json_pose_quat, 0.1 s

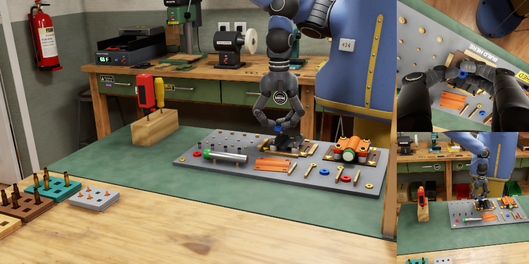R 543 -31 67, 1 0 -100, -72 69 -1, 7, tips 0 -19 159, 15 4 159, -15 17 161. Camera 1516 794 515, -59 -74 -34, -77 64 -6
{"arm": {"position": [0.543, -0.031, 0.067], "rotation": [0.005, -0.392, 0.920, -0.003], "gripper": 0.007, "thumb": [0.000, -0.019, 0.159], "index": [0.015, 0.004, 0.159], "middle": [-0.015, 0.017, 0.161]}}

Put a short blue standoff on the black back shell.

{"arm": {"position": [0.531, -0.032, 0.063], "rotation": [0.002, -0.395, 0.919, 0.001], "gripper": 0.000, "thumb": [0.000, -0.015, 0.157], "middle": [-0.015, 0.011, 0.158]}}
